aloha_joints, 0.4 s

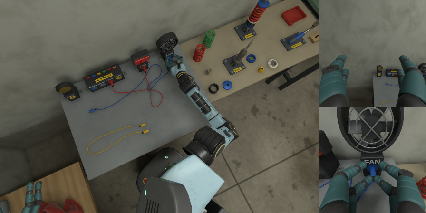R joints -22 28 22 108 1 -31 124, 486 -533 67, 83 -42 -37, -45 -89 1, 25, tips 19 -21 131, 19 21 131, -19 10 131, -19 -8 131. L joints 95 118 -56 141 -68 29 -81, 408 284 509, 90 -43 -7, -43 -90 3, 112, tips 19 66 131, 19 -66 131, -19 -66 131, -19 66 131. Torso joints 689. Base. Camera 161 -68 1127, 17 -19 -97, -75 -67 0
[1.659, 2.052, -0.980, 2.463, -1.189, 0.510, -1.413, 1.00, 0.019, 0.066, 0.131, 0.019, -0.066, 0.131, -0.019, -0.066, 0.131, -0.019, 0.066, 0.131, -0.382, 0.482, 0.386, 1.888, 0.020, -0.542, 2.160, 0.23, 0.019, -0.021, 0.131, 0.019, 0.021, 0.131, -0.019, 0.010, 0.131, -0.019, -0.008, 0.131, 0.689, 0.000, 0.000, 0.000]

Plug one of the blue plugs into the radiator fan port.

[1.660, 2.053, -0.981, 2.462, -1.187, 0.511, -1.414, 1.00, 0.019, 0.066, 0.131, 0.019, -0.066, 0.131, -0.019, -0.066, 0.131, -0.019, 0.066, 0.131, -0.404, 0.479, 0.390, 1.904, 0.003, -0.534, 2.181, 0.23, 0.019, -0.020, 0.131, 0.019, 0.021, 0.131, -0.019, 0.002, 0.128, -0.019, -0.003, 0.129, 0.689, 0.000, 0.000, 0.000]
